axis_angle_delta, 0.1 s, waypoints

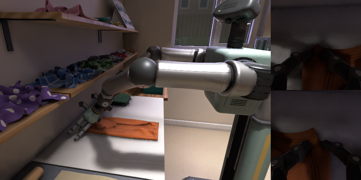R 761 -48 778, 59 9 -80, 15 -99 -1, 18, tips 0 -18 145, 23 103 129, 0 17 146, -23 102 130. L 772 65 778, 59 -8 -80, -13 -99 0, 17, tips 0 20 145, 23 -100 132, 0 -15 147, -23 -101 131. Base. Camera 364 789 1268, 15 -93 -32, -99 -17 2

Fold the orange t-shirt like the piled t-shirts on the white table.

right position: 0.0 0.2 -0.2; rotation: 0.03 0.55 -0.84 0.4; gripper: 1.0; thumb: 0.0 0.5 0.0; index: 0.0 0.0 0.0; middle: 0.0 -0.4 0.0; ring: 0.0 0.1 0.0
left position: -0.1 -0.2 -0.2; rotation: 0.29 0.75 0.59 0.4; gripper: 0.9; thumb: 0.0 -0.4 0.0; index: 0.0 -0.3 -0.3; middle: 0.0 0.5 0.0; ring: 0.0 -0.2 -0.2
base: 0.0 0.0 0.0
